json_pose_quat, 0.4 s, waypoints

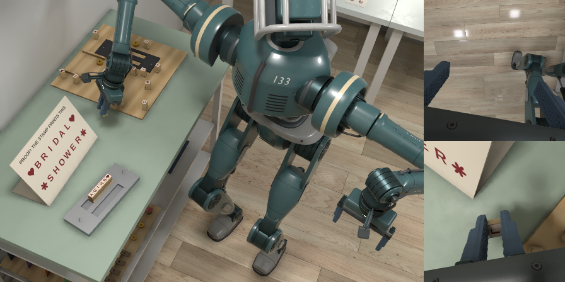R 318 -468 97, 28 -20 -94, -41 -91 7, 17. L 296 433 302, 0 0 -100, 0 -100 0, 110. Base. Camera 1044 499 1456, -50 -35 -79, -63 78 5
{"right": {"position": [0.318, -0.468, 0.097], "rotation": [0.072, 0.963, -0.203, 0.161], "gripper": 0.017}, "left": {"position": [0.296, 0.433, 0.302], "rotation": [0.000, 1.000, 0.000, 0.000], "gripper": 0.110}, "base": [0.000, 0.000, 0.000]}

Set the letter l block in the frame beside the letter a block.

{"right": {"position": [0.435, -0.381, 0.098], "rotation": [0.063, 0.982, -0.056, 0.166], "gripper": 0.000}}
